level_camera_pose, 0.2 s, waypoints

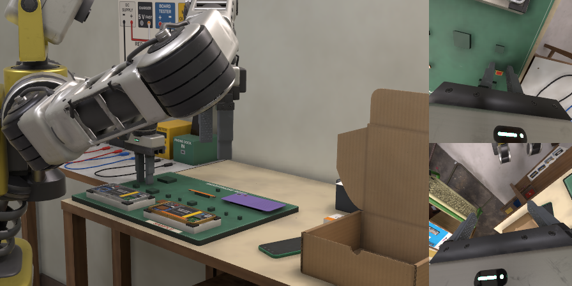R 1 233 1062, 0 100 0, -23 0 97, 110. L -182 494 1813, 0 100 0, -71 0 70, 25. Base. Camera 521, 0 21 98, 100 0 0
R500558516500600500477500597110 L455623703500600500429500570025 B500500500

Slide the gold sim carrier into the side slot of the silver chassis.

L454624703500600500429500570025
